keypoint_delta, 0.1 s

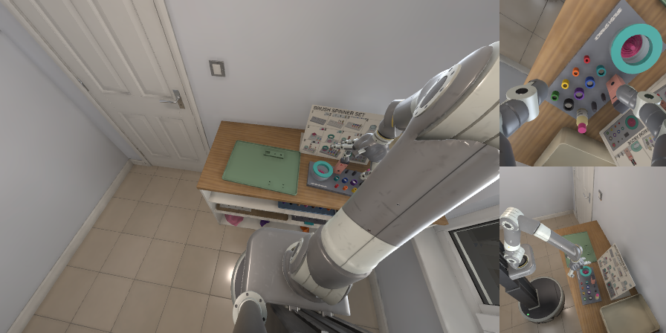R 460 602 407, 0 100 1, -35 -1 94, 75, tips 0 -50 176, 30 125 157, 0 48 178, -30 124 157. Base. Camera 1724, 0 83 56, 100 0 0

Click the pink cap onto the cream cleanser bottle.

R480493493501500493495501501t500499500i500500500m500501500r500499500
